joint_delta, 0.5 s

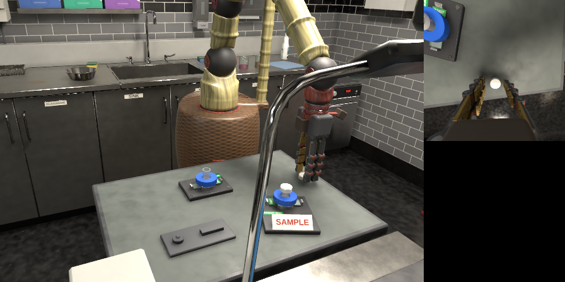R joints -23 10 40 83 0 46 97, 556 218 29, -1 -1 -100, -96 -28 1, 46. Torso joints 208. Base. Camera 1378 -98 486, -91 5 -41, 4 100 3

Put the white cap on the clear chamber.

R500502505502501486499467 B500500500
